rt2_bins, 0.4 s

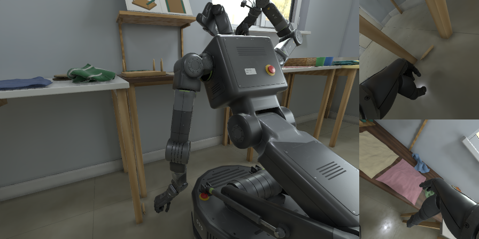R 401 -265 953, 0 0 -100, 100 0 0, 96, tips 15 -12 123, 21 106 124, 4 106 125, -13 107 122, -28 104 102. L 279 339 48, 0 0 -100, -38 -93 0, 19, tips 15 -23 124, 16 -71 126, 7 -44 75, -10 -40 66, -22 -39 60. Base. Camera -458 537 848, 87 -38 -32, -41 -91 -3

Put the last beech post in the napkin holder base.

0 125 130 130 128 127 128 0 128 128 128 128 128 128 128 128 128 128 128 128 128 128 128 128 128 128 128 128 128 204 128 128 128 128 128 128 128 128 128 128 128 128 128 128 128 147 124 128
